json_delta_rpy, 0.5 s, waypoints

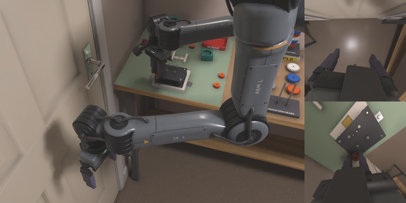R 389 -83 64, 0 0 -100, -94 35 0, 24. L 330 380 70, 0 0 -100, 0 -100 0, 94. Base. Camera -23 729 852, 33 -61 -72, -88 -47 0

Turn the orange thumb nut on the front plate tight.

{"right": {"position": {"x": 0.0, "y": 0.0, "z": -1.0}, "rotation": {"roll": 0.0, "pitch": 0.0, "yaw": -63.2}, "grip": 0.19}, "left": {"position": {"x": -0.1, "y": 0.0, "z": 0.1}}}
